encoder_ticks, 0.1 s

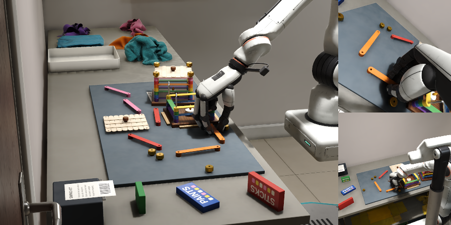R joints -16 -7 136 -31 21 30, 515 124 33, -1 0 -100, 100 5 -1, 12, tips 21 50 177, 34 83 179, 9 83 178, -14 57 88, -30 57 79. Torso joints 374. Base. Camera 981 1706 711, -18 -92 -36, -98 20 0
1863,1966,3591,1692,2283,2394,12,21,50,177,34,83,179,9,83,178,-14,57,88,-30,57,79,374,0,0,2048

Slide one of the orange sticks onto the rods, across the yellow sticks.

1862,1959,3587,1703,2296,2376,0,23,62,173,33,77,177,8,77,176,-14,58,84,-29,58,76,374,0,0,2048
